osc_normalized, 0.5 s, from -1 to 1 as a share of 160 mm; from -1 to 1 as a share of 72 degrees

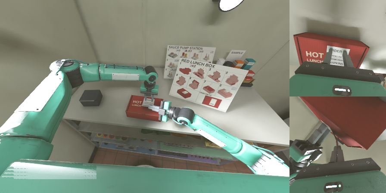R 495 -14 109, 45 84 -29, -65 8 -76, 0. L 581 -2 84, -1 0 -100, -13 -99 0, 35. Base. Head 3 47. Camera 134 3 600, 67 4 -74, 5 -100 0

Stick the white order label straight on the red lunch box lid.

[-0.098, -0.089, 0.064, 0.001, 0.001, 0.006, 0.74, 0.000, 0.000, 0.000, 0.000, 0.000, 0.000, 0.37, 0.000, 0.000, 0.000, 0.000, 0.000]
